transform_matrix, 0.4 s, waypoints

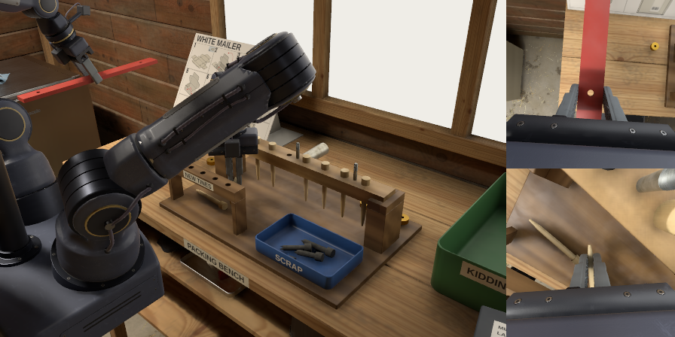R 436 -111 916, -3 -3 -100, 70 -71 -1, 8. L 364 336 1093, 42 0 -91, -1 -100 0, 36. Base. Camera -239 -841 1492, 62 62 -48, 69 -72 -4
right matrix: 0.713 0.700 -0.034 0.436 0.699 -0.714 -0.027 -0.111 -0.043 -0.005 -0.999 0.916; gripper: 0.008
left matrix: 0.905 -0.007 0.425 0.364 -0.006 -1.000 -0.003 0.336 0.425 0.000 -0.905 1.093; gripper: 0.036
base: 0.000 0.000 0.000

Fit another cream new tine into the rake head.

right matrix: 0.589 0.808 -0.030 0.437 0.807 -0.589 -0.032 -0.101 -0.044 -0.006 -0.999 0.937; gripper: 0.000
left matrix: 0.905 -0.007 0.425 0.364 -0.006 -1.000 -0.002 0.336 0.425 -0.001 -0.905 1.094; gripper: 0.024
